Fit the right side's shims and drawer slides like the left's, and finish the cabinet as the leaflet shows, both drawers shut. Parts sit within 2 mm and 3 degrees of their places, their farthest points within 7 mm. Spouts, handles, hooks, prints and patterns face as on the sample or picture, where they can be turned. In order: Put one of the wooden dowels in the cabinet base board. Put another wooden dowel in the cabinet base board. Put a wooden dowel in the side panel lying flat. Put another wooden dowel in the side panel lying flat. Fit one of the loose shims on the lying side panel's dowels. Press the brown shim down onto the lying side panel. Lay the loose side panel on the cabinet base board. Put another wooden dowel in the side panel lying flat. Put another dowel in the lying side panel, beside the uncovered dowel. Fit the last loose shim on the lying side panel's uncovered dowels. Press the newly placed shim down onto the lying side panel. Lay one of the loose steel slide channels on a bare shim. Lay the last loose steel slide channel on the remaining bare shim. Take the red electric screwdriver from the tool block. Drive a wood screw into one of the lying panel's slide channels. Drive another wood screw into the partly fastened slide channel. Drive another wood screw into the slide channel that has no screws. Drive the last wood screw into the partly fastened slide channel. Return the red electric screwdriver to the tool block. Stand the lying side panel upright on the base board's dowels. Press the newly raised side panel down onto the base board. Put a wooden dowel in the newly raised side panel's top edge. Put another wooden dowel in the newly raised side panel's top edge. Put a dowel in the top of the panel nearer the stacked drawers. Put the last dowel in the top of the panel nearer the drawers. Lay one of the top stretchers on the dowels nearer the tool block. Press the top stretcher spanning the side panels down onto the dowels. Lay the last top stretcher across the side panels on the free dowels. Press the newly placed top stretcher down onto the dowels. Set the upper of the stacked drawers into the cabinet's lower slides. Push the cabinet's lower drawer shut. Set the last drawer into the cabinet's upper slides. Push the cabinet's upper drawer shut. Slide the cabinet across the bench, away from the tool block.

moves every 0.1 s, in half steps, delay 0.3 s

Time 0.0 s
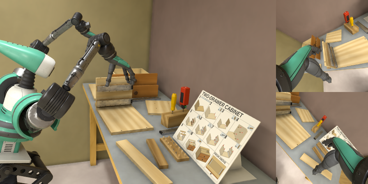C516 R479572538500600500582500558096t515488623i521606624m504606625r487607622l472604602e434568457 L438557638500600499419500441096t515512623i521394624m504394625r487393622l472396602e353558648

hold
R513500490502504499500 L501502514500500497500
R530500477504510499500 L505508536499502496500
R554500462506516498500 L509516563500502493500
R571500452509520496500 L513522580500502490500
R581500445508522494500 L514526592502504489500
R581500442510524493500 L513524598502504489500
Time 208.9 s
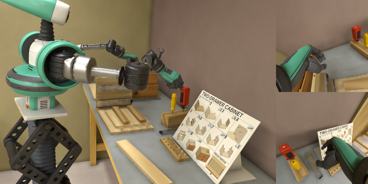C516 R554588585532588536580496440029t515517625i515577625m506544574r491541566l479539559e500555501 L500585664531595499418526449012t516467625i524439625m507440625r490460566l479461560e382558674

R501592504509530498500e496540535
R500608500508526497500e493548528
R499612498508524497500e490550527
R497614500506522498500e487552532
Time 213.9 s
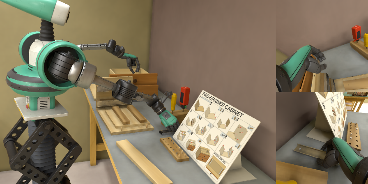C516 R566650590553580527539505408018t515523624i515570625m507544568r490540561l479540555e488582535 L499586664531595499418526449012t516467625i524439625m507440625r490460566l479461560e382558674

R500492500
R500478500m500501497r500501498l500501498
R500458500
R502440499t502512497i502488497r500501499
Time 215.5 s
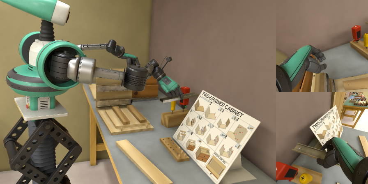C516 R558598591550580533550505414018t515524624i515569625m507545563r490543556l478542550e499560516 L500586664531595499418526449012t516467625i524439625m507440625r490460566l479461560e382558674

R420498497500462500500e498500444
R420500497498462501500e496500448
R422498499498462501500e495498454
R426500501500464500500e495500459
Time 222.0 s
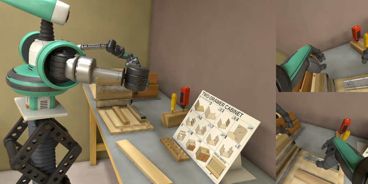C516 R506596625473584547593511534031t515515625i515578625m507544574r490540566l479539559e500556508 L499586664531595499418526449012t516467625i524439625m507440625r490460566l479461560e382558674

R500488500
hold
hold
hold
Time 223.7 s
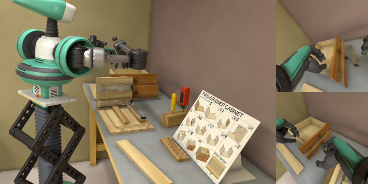C516 R465588711458584535577512563031t515515625i515578625m507544574r490540566l479539559e499553594 L446586746530595509440526424012t516467625i524439625m507440625r490460566l479461560e335558713

B523542544
B518533535
B513523525
B508513514
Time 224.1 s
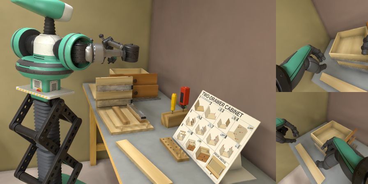C516 R441588740454584529568512573031t515515625i515578625m507544574r490540566l479539559e489553633 L417586772529595512451526417012t516467625i524439625m507440625r490460566l479461560e308558727

hold
L505496494
hold
hold
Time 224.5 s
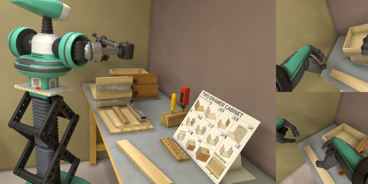C516 R431588750453584527564512576031t515515625i515578625m507544574r490540566l479539559e485553646 L406586780528595514455526415012t516467625i524439625m507440625r490460566l479461560e300558730

hold
hold
hold
hold
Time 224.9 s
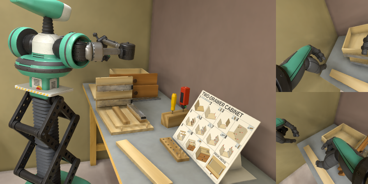C516 R432588749453584527564512576031t515515625i515578625m507544574r490540566l479539559e485553645 L407586779528595514455526415012t516467625i524439625m507440625r490460566l479461560e300558730

hold
R520498480498494497500t500503500i500497500
R543498461497488492500t500508499i500493499m500500498r500500498l500501499
R563498441494484489500t500501500i500499500m500500501r500500499l500501500
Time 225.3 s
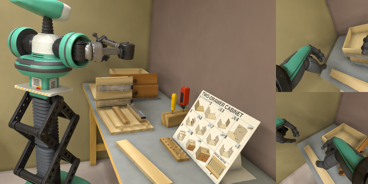C516 R432588749453584527564512576031t515515625i515578625m507544574r490540566l479539559e485553645 L407586780528595514455526415012t516467625i524439625m507440625r490460566l479461560e300558730

R575498429493480488500i500502500m500500501r500500501l500500501
R581496422492478486500r500500501
R584498422494476485500e525488409
R585498427494476485500
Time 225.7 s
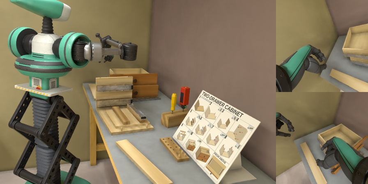C516 R446588735457588518555510583027t515518625i515576625m507544574r490540566l479539560e491552633 L407586780528595514455526415012t516467625i524439625m507440625r490460566l479461560e300558730

R588498434494476485500
R595498447494476482500
R605500459494474482500
R610498478495474484500
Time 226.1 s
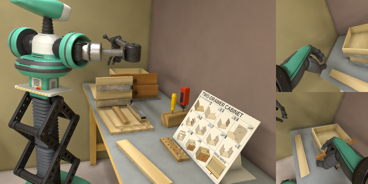C516 R461587722463593508543509590028t515517625i515576625m507544574r490540566l479539560e495551615 L407586780528595514455526415012t516467625i524439625m507440625r490460566l479461560e300558730

R612498494497476482500
R610500508498476481500e500494513
R609500516498476481500
R610500520500476483500
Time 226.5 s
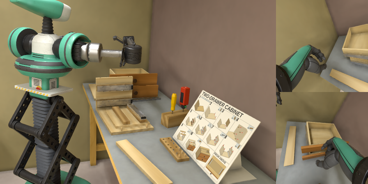C516 R484587715473596500527508596028t515517625i515576625m507544574r490540566l479539560e495551609 L407585780528595514455526415012t516467625i524439625m507440625r490460566l479461560e300558730

R610506520500478483500
R604520519501476482500
R598540517502472479500
R577568513503470478500
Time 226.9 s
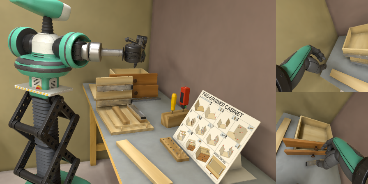C516 R507587719485599496512506599028t515517625i515576625m507544574r490540566l479539560e494551616 L407586780528595514455526415012t516467625i524439625m507440625r490460566l479461560e300558730

R552590509506472478500
R525608504506474481500e496534508
R509612498506476481500
R499614496505476484500
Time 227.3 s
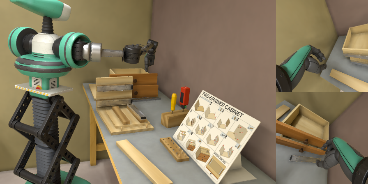C516 R523600722500600496492504600028t515517625i515576625m507544574r490540566l479539560e493555624 L407586780528595514455526415012t516467625i524439625m507440625r490460566l479461560e300558730

R495614496506476485500
R496612498508478487500
R496608498508480487500
R498594497507484490500e489536508
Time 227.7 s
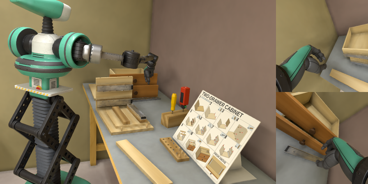C516 R525623722512599501475502597028t515517625i515576625m507544574r490540566l479539560e492564625 L407586780528595514455526415012t516467625i524439625m507440625r490460566l479461560e300558730

R498572497504488492500e490528510
R500540497e492518506
R497512500502498499500e497508502
R500500500
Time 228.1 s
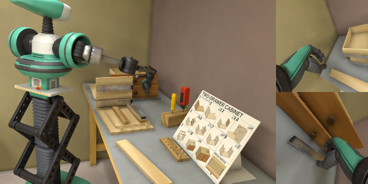C516 R525643722519598507464501593028t515517625i515576625m507544574r490540566l479539560e489572627 L407586780528595514455526415012t516467625i524439625m507440625r490460566l479461560e300558730

hold
hold
R495508504
R492518506
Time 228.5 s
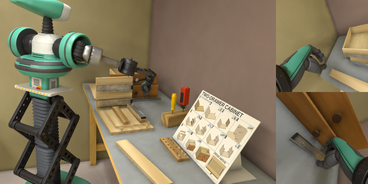C516 R525645722519598508463500593028t515517625i515576625m507544574r490540566l479539560e489573627 L407585780528595514455526415012t516467625i524439625m507440625r490460566l479461560e300558730

R491522504
R496520501
R499516498
R500512500
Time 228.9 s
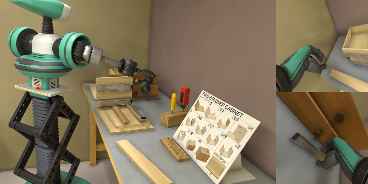C516 R524648723519598508463500593028t515517625i515576625m507544574r490540566l479539560e488575628 L407586780528595514455526415012t516467625i524439625m507440625r490460566l479461560e300558730

R500506500
hold
R500500500
hold
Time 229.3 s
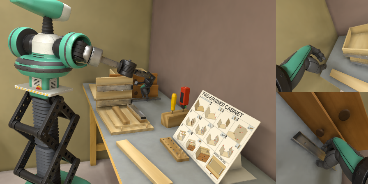C516 R524650723519598508463500593029t515517625i515576625m507544574r490540566l479539560e487576629 L407586780528595514455526415012t516467625i524439625m507440625r490460566l479461560e300558730

hold
Rt500504499i500498500
Rt500506500i500496500
Ri500496500
Rt500504500i500496500
Rt500504500i500496500
Rt500504500i500496500
